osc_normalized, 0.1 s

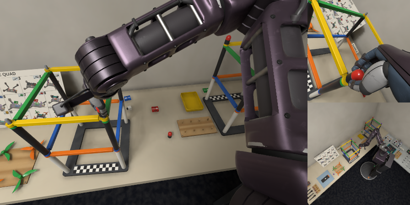R 415 -5 1179, 0 0 -100, 97 25 0, 14, tips 12 24 104, 20 51 105, 5 52 105, -9 36 47, -18 35 43. Base. Head -23 47. Camera 124 -33 1480, 63 -26 -73, -39 -92 0

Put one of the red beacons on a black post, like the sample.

[0.000, 0.000, 0.000, 0.000, 0.000, 0.000, 0.99, 0.000, 0.000, 0.000, 0.000, 0.000, 0.000, 0.000, 0.000, 0.000, 0.000, 0.000, 0.000, 0.000, 0.000, 0.000, 0.000, 0.000, 0.000, 0.000, 0.000]
